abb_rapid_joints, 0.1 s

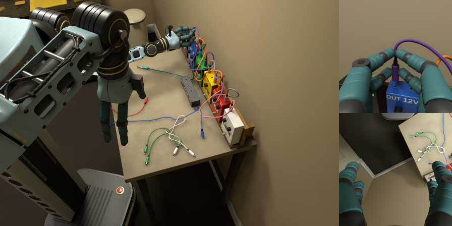R joints 123 21 -92 92 121 -98 -18, 410 -32 445, 0 0 -100, 0 100 0, 112, tips 19 -66 131, 19 66 131, -19 66 131, -19 -66 131. L joints -11 17 40 88 52 2 57, 443 675 190, 76 65 4, 65 -76 -1, 0, tips 18 7 131, 19 -8 132, -19 -12 131, -19 12 130. Torso joints 756. Base. Camera 604 -349 888, -17 60 -78, 97 23 -4
T_ROB_R: MoveAbsJ [122.9,21.2,-92.4,91.7,121.1,-98.4,-17.8], vmax, fine, tool0;
T_ROB_R: g_MoveTo 111.7;
T_ROB_R: Set_thumb [18.6,-65.9,131.2];
T_ROB_R: Set_index [18.6,65.7,131.2];
T_ROB_R: Set_middle [-18.6,65.7,131.2];
T_ROB_R: Set_ring [-18.6,-65.7,131.2];
T_ROB_L: MoveAbsJ [-10.8,17.0,40.2,87.5,52.0,2.4,57.2], vmax, fine, tool0;
T_ROB_L: g_MoveTo 0.0;
T_ROB_L: Set_thumb [18.2,7.1,131.2];
T_ROB_L: Set_index [18.6,-8.2,132.2];
T_ROB_L: Set_middle [-18.6,-12.3,130.7];
T_ROB_L: Set_ring [-18.6,12.3,129.7];
Set_torso [756.2];
Set_base [0.0,0.0,0.0];

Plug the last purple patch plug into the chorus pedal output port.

T_ROB_R: MoveAbsJ [122.8,20.7,-92.5,91.0,121.0,-98.5,-18.1], vmax, fine, tool0;
T_ROB_L: MoveAbsJ [-11.8,20.1,36.5,83.0,53.1,7.0,59.5], vmax, fine, tool0;
T_ROB_L: Set_thumb [18.1,-0.9,128.2];
T_ROB_L: Set_index [18.6,5.8,126.2];
T_ROB_L: Set_middle [-18.6,-3.3,127.7];
T_ROB_L: Set_ring [-18.6,5.3,127.7];
Set_base [0.0,-0.1,0.0];
